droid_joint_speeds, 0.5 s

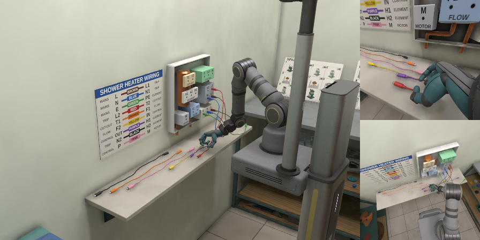R joints 12 51 -16 118 -77 -62 75, 440 -7 33, -5 68 -73, 100 8 0, 8, tips 15 25 91, 15 54 92, 5 37 62. Torso joints 589. Base. Camera -510 1363 835, 59 -72 -37, -77 -63 1

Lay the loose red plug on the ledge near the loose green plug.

[-0.12, 0.07, 0.17, 0.10, 0.34, 0.11, -0.21, 0.85, -0.002, -0.006, 0.000, -0.001, 0.008, 0.000, 0.000, 0.000, 0.000, 0.000, 0.000, 0.000, 0.000]
